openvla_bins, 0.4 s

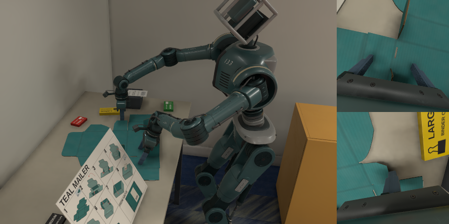R -247 32 1870, -4 86 51, -6 -51 86, 0. L -127 196 1616, -44 80 42, -6 -49 87, 104. Base. Camera 986, 3 -87 -49

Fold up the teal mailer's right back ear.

130 115 104 128 128 128 1 128 128 128 128 128 128 241 128 128 128
